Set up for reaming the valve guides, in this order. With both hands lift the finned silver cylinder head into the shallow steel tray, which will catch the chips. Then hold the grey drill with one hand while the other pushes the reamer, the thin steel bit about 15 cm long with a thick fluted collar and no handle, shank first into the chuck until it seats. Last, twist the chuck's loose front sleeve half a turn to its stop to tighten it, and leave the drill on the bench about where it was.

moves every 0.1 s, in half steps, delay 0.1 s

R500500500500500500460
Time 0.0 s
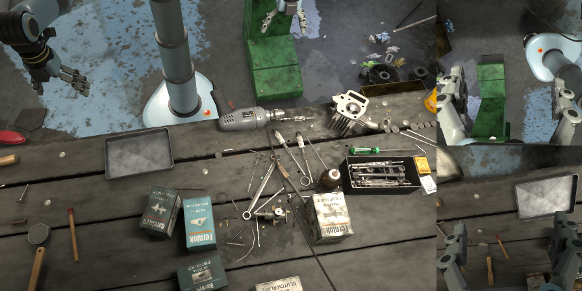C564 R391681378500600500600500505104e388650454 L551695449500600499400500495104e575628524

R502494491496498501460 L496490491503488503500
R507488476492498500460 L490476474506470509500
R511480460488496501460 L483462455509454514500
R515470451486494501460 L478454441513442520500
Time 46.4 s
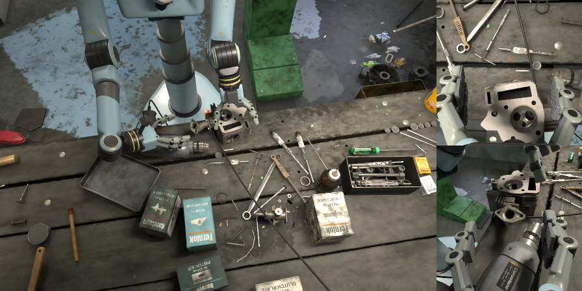C564 R467725374582534546549500413085e404699425 L516719374516583446401514493104e504731460

L583496487471540462460
L581508495470540460460
L573516504471540455460
L559522515473540453460
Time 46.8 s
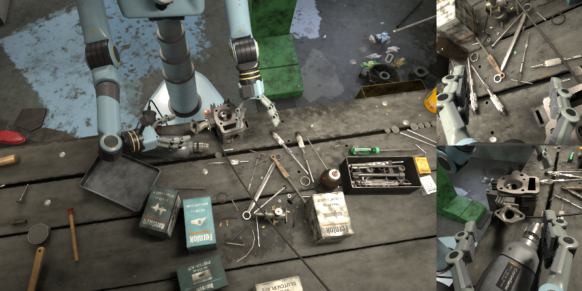C564 R467725373582534546549500413085e404699425 L533719371518563425412544516089e530735477

L543526527475540453460
L522530542478542452470
L503532555480546451500
L484530563480548451500
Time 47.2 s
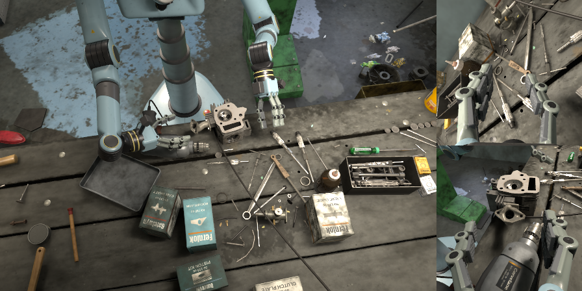C564 R467725373582534546549500413085e404699425 L540723376513545412437572528040e547733497

L469526569483548453500
L457522572486546456500
L450518569487544460500
L451514561488540468500
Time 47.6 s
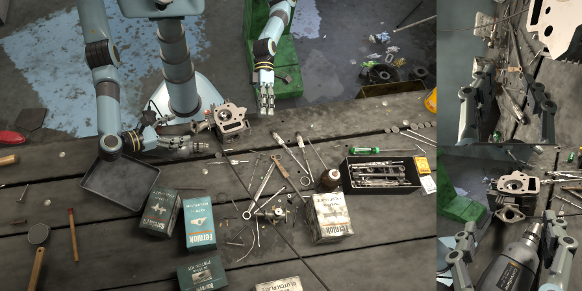C564 R467725374582534546549500413085e404699425 L534729391494532405477592532039e562721521

L454508550492534475500
L462504538494524483500
L469500528495516489500
L483500516499510494500
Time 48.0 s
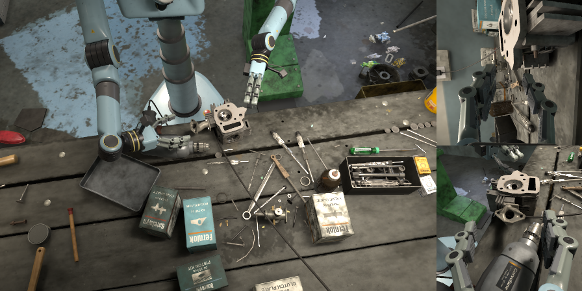C564 R467725373582534546549500413085e404699425 L523731403476527407505596527039e568711530

hold
L500500500
hold
R500500502
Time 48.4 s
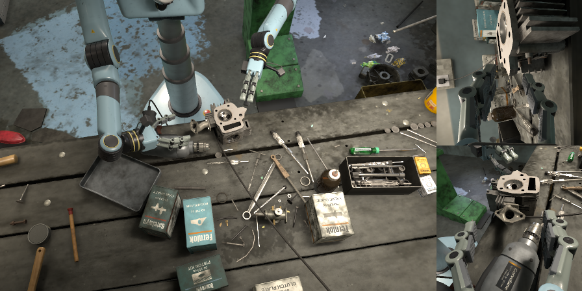C564 R467725373582534546549500413085e404699425 L522731404474528408508596527039e569710530

R514510507 L497504488
R530522516501502498500 L492510473498502500500
R540526521 L488512468
R542524523 L489510470498502500500
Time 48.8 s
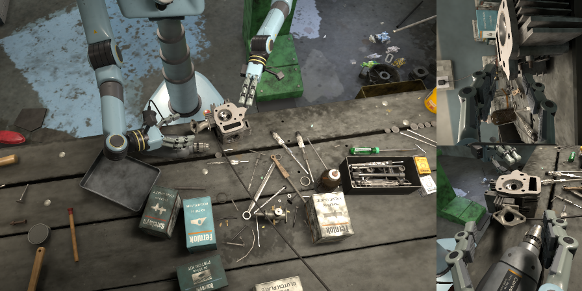C564 R471729376583533546548500412085e406700426 L521733400473527408508596526039e564716529

R536518520 L492508475498502500500
R529512518 L494508481
R517506510 L495504489
R507502504
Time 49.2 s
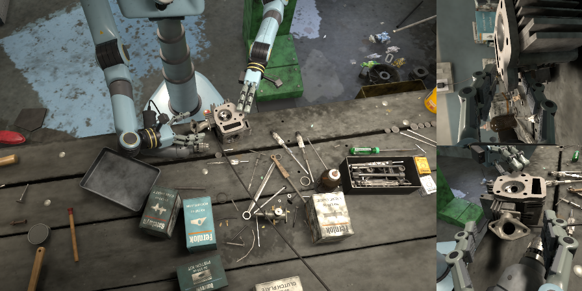C564 R479732380583533546548500412085e411704430 L519735395472526408508597525039e554726525

hold
R500498500500500500460 L500500500500500500462
R500498500500500500460
R498500500500500500460
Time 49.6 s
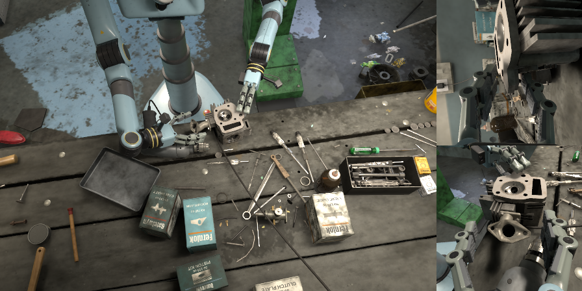C564 R479732380583533546548500412076e411704430 L519735395472526408508597525026e554726525

R498500500500500500460
R498498500500500500460
R500498500500500500490
R500498500500500500490 L499500502
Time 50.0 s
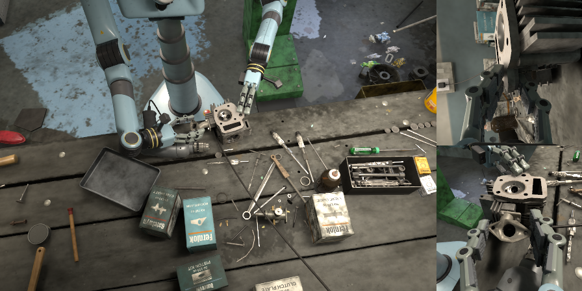C564 R479733380583533546548500413055e411703430 L519735395472524407507597523016e553726526

R500498502500502500490
hold
hold
hold
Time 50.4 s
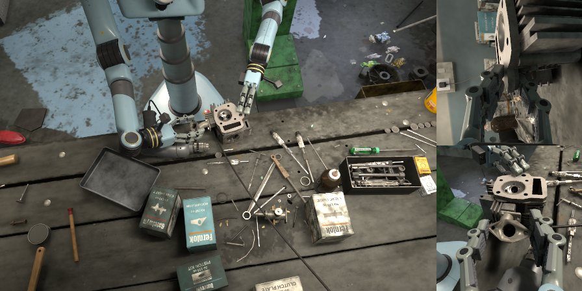C564 R479733380583533546548500413055e411704430 L519735395472524407507597523016e553726526

hold
R500480498 L498482500
R498460499 L496462499
R495436497498502499500 L493438497501502498500
R491424498 L491424496
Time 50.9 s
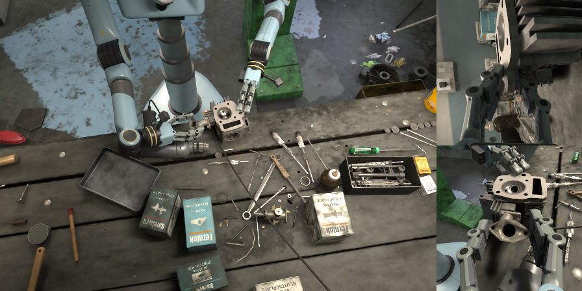C564 R478726380583533546548502412055e411705431 L519728394472525407506597524016e558723523

R475416491497506497500 L478416485500508498500
R458418485498512499500 L461420472500512498500
R433440479500516498500 L439444459501516498500
R416466474500518498500 L423466450501518498500
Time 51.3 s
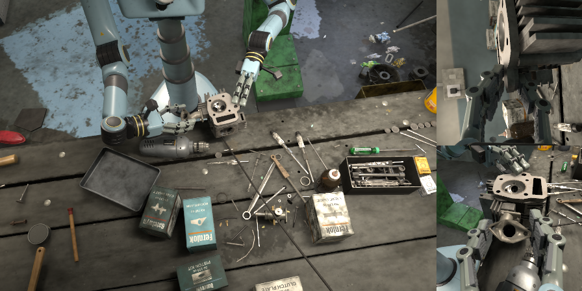C564 R470711377586534539541501409055e407707432 L511713388465525410508597523016e555728511

R409484472497520497500 L415484446501520498500
R411488471498520499500 L415490446501520498500
R414492473498520499500 L415496446501520498500
R414492473498520499500 L415496446501520498500
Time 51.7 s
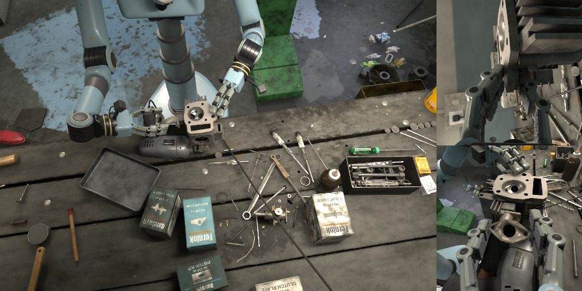C564 R450709370591533526527501404055e393712433 L493711376452525416512597521015e525740491

R416494472498520499500 L413496444501522498500
R417492472498520500500 L414496446501520498500
R419492472498520500500 L415496446500520500500
R419492472498520500500 L415496446500520500500
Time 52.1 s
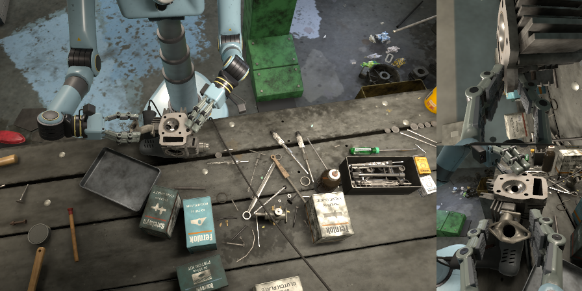C564 R431709364594533513513501401055e379714434 L475711363440525424515597519015e505738475

R421492471498520500500 L414496448501520498500
R422494473498520500500 L414496448501520498500
R424494473498520499500 L416498448500520498500
R427498470498520499500 L418502447500520498500
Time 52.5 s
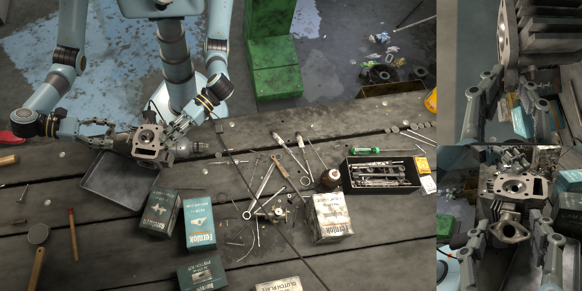C564 R414709358594533499498501400055e366713435 L456710350429525434518597517015e493731461

R434504464498518500500 L423508444501520498500
R441514460498518500500 L431518442501518498500
R453522458498516500500 L444524445500514498500
R464528461500512500500 L454530453501512498500
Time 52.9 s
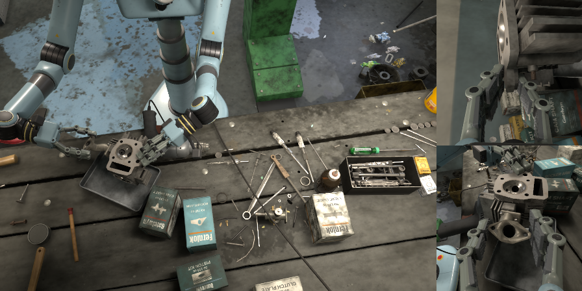C564 R401712351594533489488500401055e360710436 L443714339422525442520597515015e490723451

R477532472500510500500 L470536468501508498500
R490540484 L484542485
R498536492 L493540497500502498500
R501526496 L497530503
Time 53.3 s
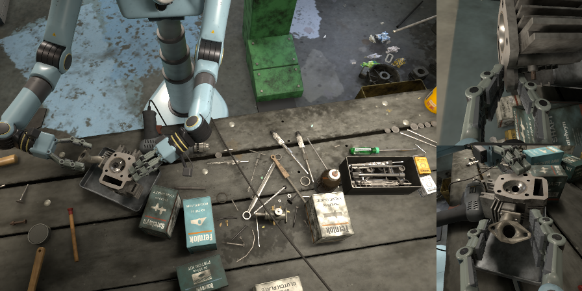C564 R396721346593533485484501401055e359707433 L437723332420525446520597514015e490715443

R504514499 L499516504
hold
hold
hold
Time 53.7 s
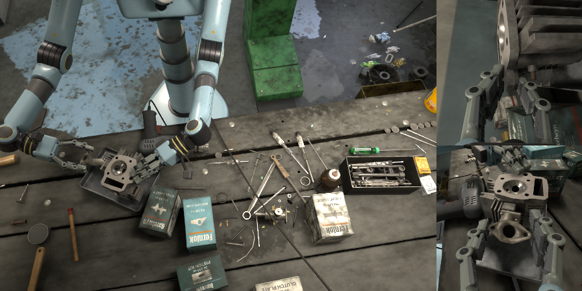C564 R396724346593533485483501401055e359707433 L437726332420525446520597514015e490715443

R499506494498504500500 L494510499500502498500
R496518493498506500500 L490524494500504498500
R499526494 L493530496
R503526497 L499530502
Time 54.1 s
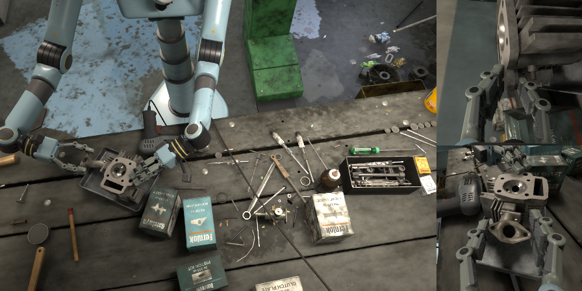C564 R395727345593533483482500402055e359707433 L436729330419525447520597514015e491713441

R504520499 L499522506
R504512499 L499516504
L497512505
R503506497
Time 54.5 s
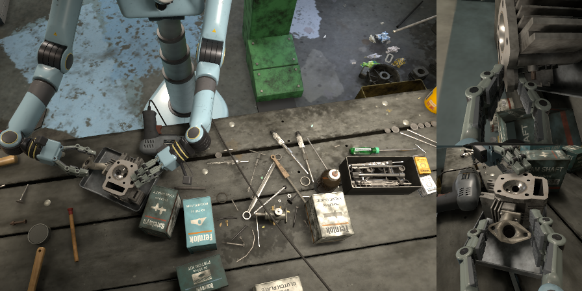C564 R395731345593533483482499402055e360707433 L436732330419524446520597513015e491712440

hold
L497510503503502497500
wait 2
R503508495504504499530 L497512503503502497521
hold
R503506497502502500500 L498510500
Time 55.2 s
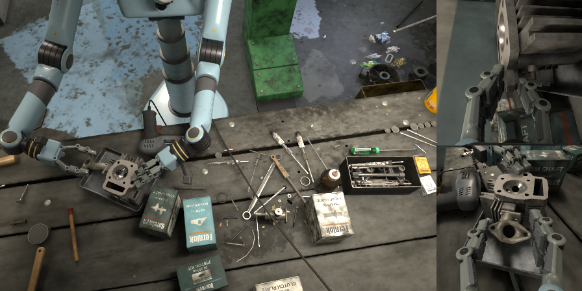C564 R395731345593533482482499402056e360707433 L436733331419524447520597512017e491713440

hold
hold
hold
R496498501 L505500503
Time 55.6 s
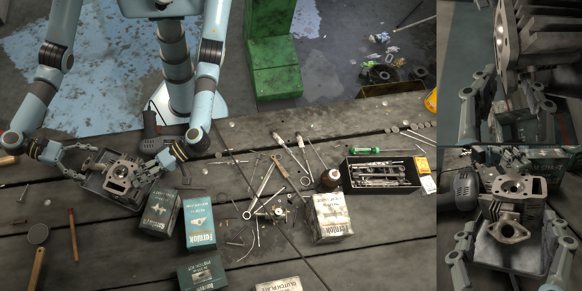C564 R396732345593533482481500402085e360707433 L436734330419525447521597513037e491712440

R482492504 L524492517
R467486508 L548486532502498501500
R458478514499498504500 L568480544512488506500
R460468515498496511500 L579476549521474511500
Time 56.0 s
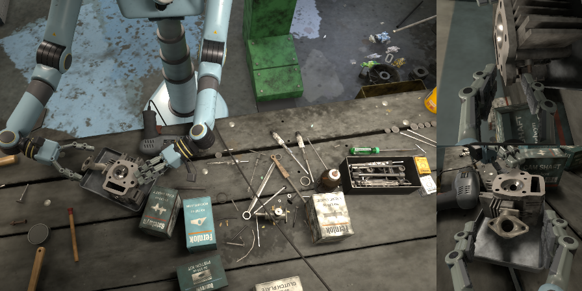C564 R392731345593533482481500402085e358707433 L441733334419525447521597514037e493717444

R494460520500492516500 L583474555531464517500
R532458521500490518500 L581476555538456524500
R557464524500492516500 L577482550541452527500
R562474527499492515500 L572490545544450529500
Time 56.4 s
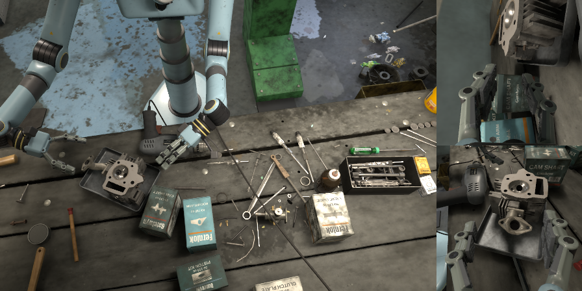C564 R391723349589543486486498401085e356708435 L458728345431530434503592538037e496731460

R565482530501492512500 L567494540544450531500
R565486532500494510500 L564498536544450531500
R565492534502494510500 L562502537544452531500
R565498534502494510500 L558504538545450533500
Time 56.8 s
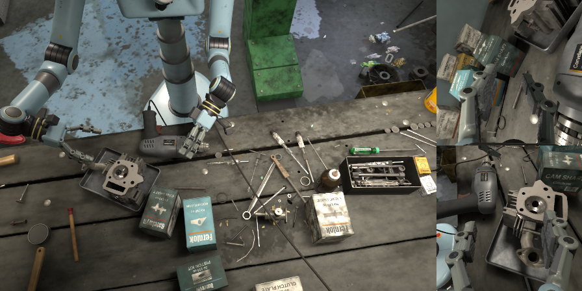C564 R404719356585552491491496400085e363713437 L473726354450540423466572560037e497736471

R565502534502494508500 L554510539545450533500
R564506536502494508519 L550512538545450533500
R562508537502494510500 L546514541545448533500
R562512535504494509500 L541516544542448531500
